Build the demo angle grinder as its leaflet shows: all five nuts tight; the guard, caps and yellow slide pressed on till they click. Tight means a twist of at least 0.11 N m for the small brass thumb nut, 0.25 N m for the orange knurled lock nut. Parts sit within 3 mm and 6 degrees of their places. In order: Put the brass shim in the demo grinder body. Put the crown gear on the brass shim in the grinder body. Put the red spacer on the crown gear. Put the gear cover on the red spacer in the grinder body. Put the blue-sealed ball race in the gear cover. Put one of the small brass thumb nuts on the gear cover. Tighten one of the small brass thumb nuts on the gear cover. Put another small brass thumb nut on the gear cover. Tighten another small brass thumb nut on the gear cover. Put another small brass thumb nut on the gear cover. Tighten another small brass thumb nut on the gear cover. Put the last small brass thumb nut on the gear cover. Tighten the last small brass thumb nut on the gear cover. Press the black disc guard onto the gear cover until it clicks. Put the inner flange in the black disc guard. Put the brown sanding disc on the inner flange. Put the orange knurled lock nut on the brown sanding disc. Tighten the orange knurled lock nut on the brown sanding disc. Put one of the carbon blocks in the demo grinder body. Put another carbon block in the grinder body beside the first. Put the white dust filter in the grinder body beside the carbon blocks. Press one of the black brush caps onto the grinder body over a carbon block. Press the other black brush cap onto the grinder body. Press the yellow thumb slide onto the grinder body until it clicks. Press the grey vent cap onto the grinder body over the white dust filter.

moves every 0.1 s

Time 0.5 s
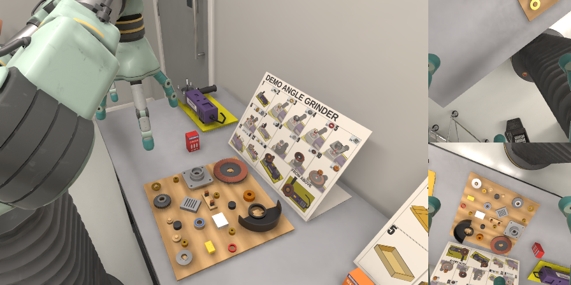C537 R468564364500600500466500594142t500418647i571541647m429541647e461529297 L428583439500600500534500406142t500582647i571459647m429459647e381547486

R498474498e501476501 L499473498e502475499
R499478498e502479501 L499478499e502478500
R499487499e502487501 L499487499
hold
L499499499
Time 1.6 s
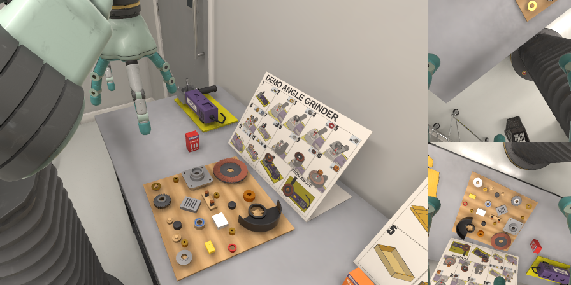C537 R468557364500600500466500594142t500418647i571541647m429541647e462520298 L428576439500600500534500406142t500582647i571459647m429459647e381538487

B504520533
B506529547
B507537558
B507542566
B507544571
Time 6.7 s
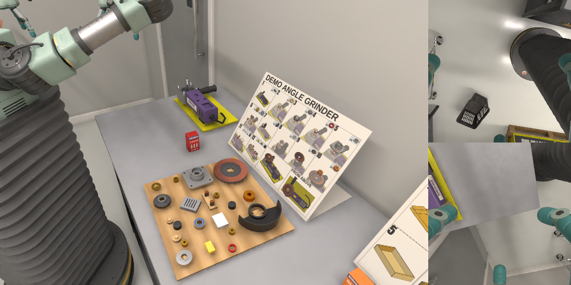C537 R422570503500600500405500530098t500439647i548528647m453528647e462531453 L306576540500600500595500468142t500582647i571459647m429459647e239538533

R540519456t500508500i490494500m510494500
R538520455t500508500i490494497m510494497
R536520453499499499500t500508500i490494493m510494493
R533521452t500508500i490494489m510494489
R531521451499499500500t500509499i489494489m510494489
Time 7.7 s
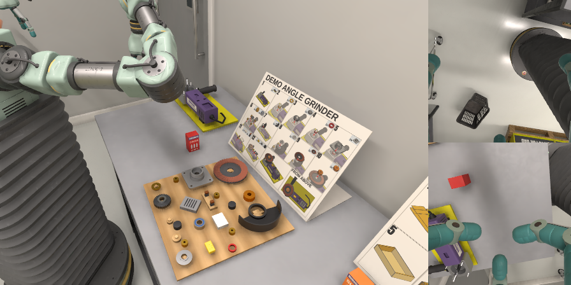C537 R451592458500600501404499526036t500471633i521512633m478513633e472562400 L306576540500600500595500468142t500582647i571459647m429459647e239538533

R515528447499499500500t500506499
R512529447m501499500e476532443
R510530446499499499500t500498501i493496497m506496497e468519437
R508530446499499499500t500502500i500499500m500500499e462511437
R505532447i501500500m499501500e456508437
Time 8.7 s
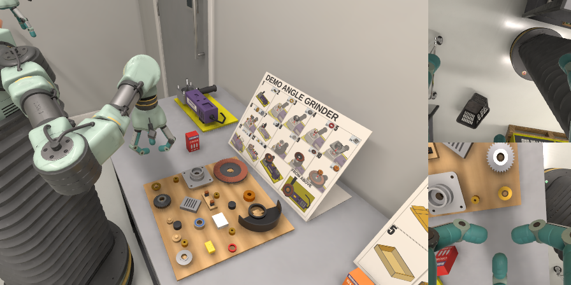C537 R458626411499600500403499523031t500476633i520511632m480512632e436580348 L306576540500600500595500468142t500582647i571459647m429459647e239538533

R495549468500499499500
R495547477
R496541484500499499500e481506492
R498532491e492495495
R499523495500499500500e499492498
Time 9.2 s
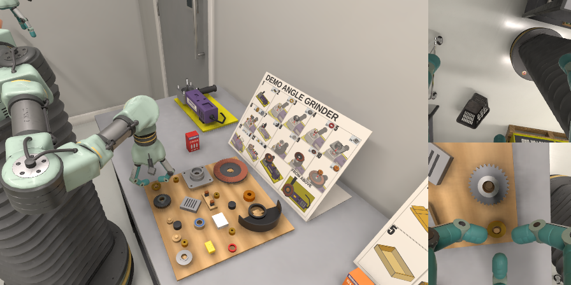C537 R456646402500600500402500522031t500476633i520511632m480512632e422585341 L306577540500600500595500468142t500582647i571459647m429459647e239538533

R499512498e501496500
Re501498500
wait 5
R499498500
hold
R499498499
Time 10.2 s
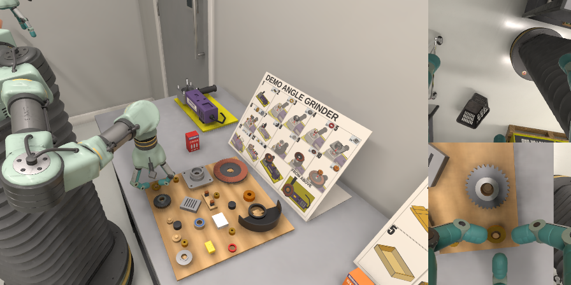C537 R456648402500600500402500521031t500476633i520511632m480512632e423583341 L306576540500600500595500468142t500582647i571459647m429459647e239538533

hold
hold
R499502506e508499504
R500507512e517496509
R500512512e518492508
R500514505e512491505
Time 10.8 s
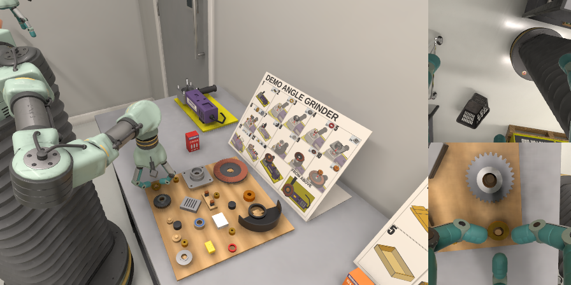C537 R456651406500600500402500521031t500476633i520511632m480512632e427582343 L306576540500600500595500468142t500582647i571459647m429459647e239538533

R499513500e506493502
R498510499e505494502
R498507499e505496503
R499505499e505496503
hold
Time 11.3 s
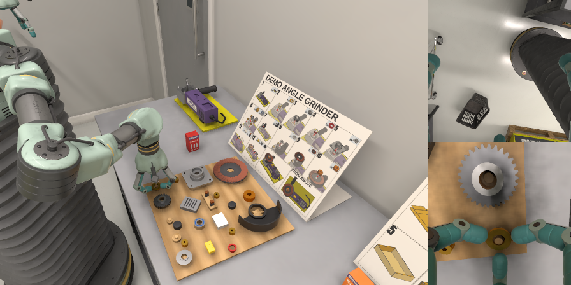C537 R456656406500600500402500521031t500476633i520511632m480512632e429579343 L306576540500600500595500468142t500582647i571459647m429459647e239538533

hold
hold
Rt500504499i497498500m503498500
Rt500505499i496498500m504497500
Rt500505500i496498500
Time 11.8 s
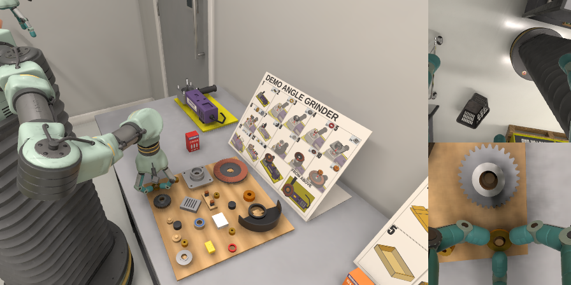C537 R456656406500600500402500521025t500479632i518510632m482510632e429579344 L306576540500600500595500468142t500582647i571459647m429459647e239538533

Rt500503500i496498500m504498500
Rt500499500i499500500m501500500
Rt500501498i496498497m504498497
Rt500502498i495497497m505497497
R499496500
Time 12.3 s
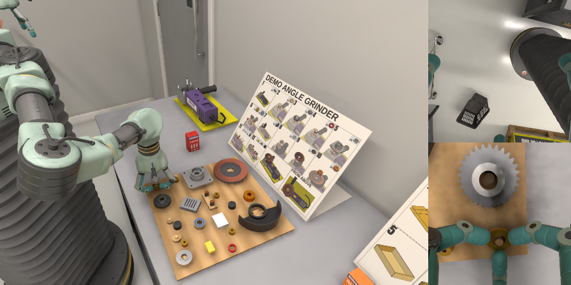C537 R456656406500600500402500521023t500480632i517510633m483509633e429579344 L306576540500600500595500468142t500582647i571459647m429459647e239538533

R499493500
R499489499m504498497
R499487499
R499485499
R499484500
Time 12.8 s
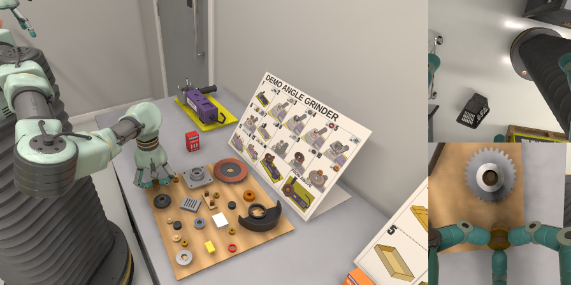C537 R456651406500600500402500521023t500480632i517509633m483509632e429576343 L306576540500600500595500468142t500582647i571459647m429459647e239538533

R499488499
hold
hold
hold
R500490507
R501480516500499500500 L499499499
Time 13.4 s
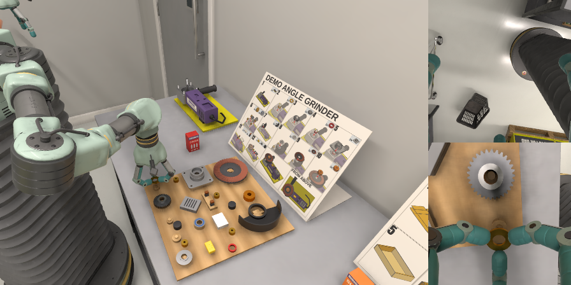C537 R456648406500600500402500522023t500480632i517509633m483509632e429574343 L306576540500600500595500468142t500582647i571459647m429459647e239538533

R503473532
R504474544500498500500e542498530
R506477553500498500500e550501541
R506480557500497500500e551501546
R506482558e550498553
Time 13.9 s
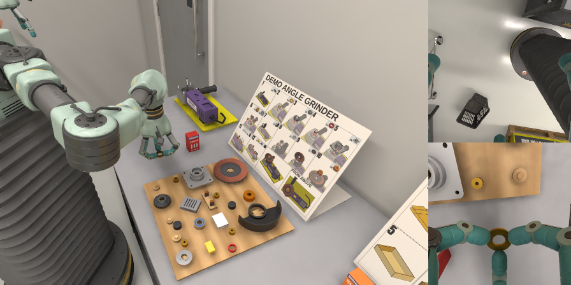C537 R459638427500600500402500518023t500480632i517510633m483509632e448573358 L306577540500600500595500468142t500582647i571459647m429459647e239538533

R506484558500498500500e546497556
R506485558500498500500e541496557
R506487558501497500500
R506487559501497500500
R506489559
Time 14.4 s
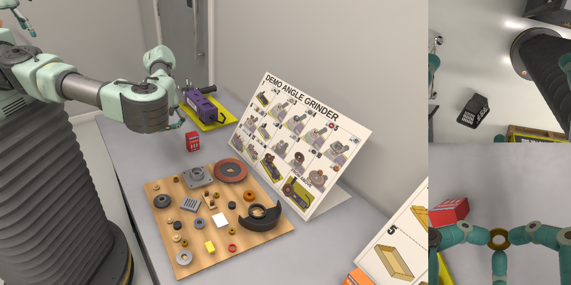C537 R462631455499600500401499514023t500480632i517509633m483509632e467570385 L306576540500600500595500468142t500582647i571459647m429459647e239538533

R505489559500498500500
R505490559500498499500
R506490559501497499500
R506491559501497500500t500503498i496497497m503497498
R506491559
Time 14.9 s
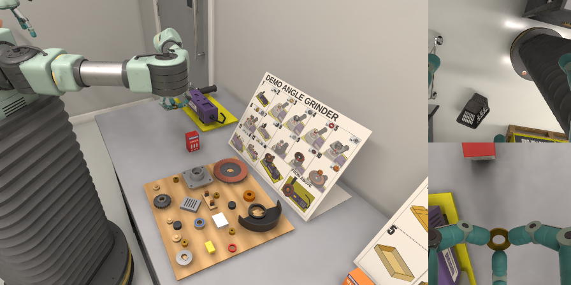C537 R465627483499600500401500511023t500480632i517509633m483509632e474565413 L306577540500600500595500468142t500582647i571459647m429459647e239538533

R506492560501498500500
R506492559501498499500
R506493559501497499500
R505493559e489493562
R505495560500498499500e484491563
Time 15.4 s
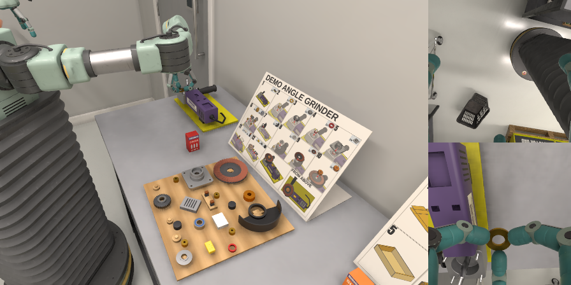C537 R469625512499600500400499507023t500479633i517509633m483509632e472561441 L306576540500600500595500468142t500582647i571459647m429459647e239538533

R506495559500498499500e480494563
R506496557501497499500
R505499550
R504501543501498499500
R503503531
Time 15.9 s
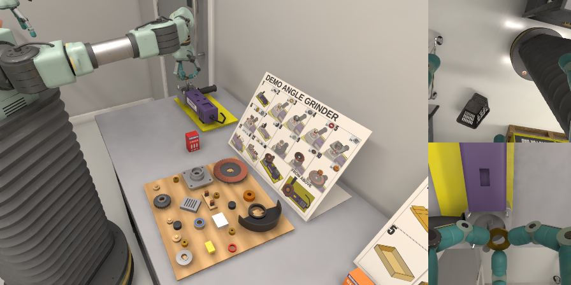C537 R471624538499600500400500504023t500479633i517509633m483509632e462560467 L306577540500600500595500468142t500582647i571459647m429459647e239538533

R502504521
R501502510
R500500503
hold
hold
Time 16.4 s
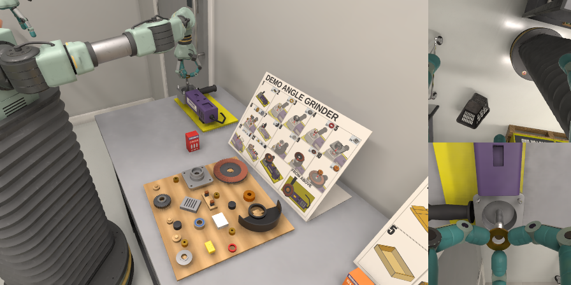C537 R472626544500600500400500503023t500479633i517509633m483509632e458561474 L306576540500600500595500468142t500582647i571459647m429459647e239538533

hold
hold
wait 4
R497500499
R497502500
R497503501
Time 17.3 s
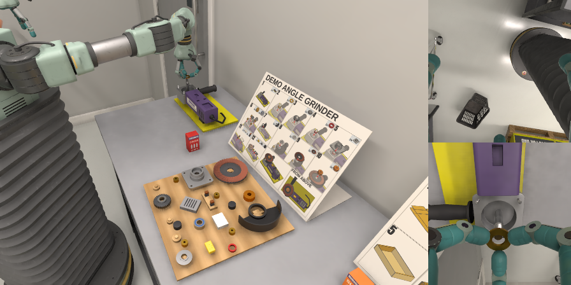C537 R472626544500600500400500503023t500479633i517509633m483509632e458562474 L306576540500600500595500468142t500582647i571459647m429459647e239538533

R498503500t500504497i497497497m503498499
R499504499
R499506498
R499509498
R499511499
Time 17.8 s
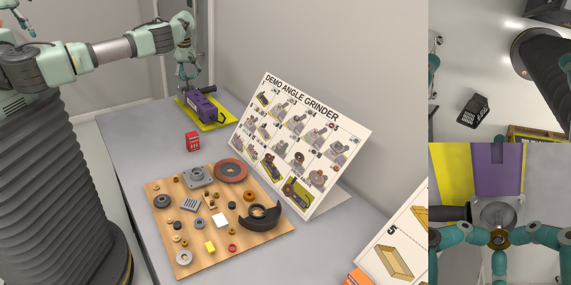C537 R471629544500600500400500503023t500480632i517509632m483509633e458563474 L306577540500600500595500468142t500582647i571459647m429459647e239538533

R499512499
R499510499
R499509498
R499509498
R499510498
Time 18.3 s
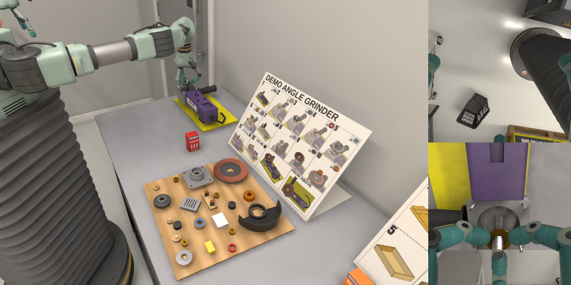C537 R472635544500600500400500503023t500480631i517509632m483509633e458566475 L306577540500600500595500468142t500582647i571459647m429459647e239538533

R499514498
R498515498
R498512498t500502499i498500500m503498498
R498507498t500501500i501501501m501499499
Rt500499500i503502501m499500500
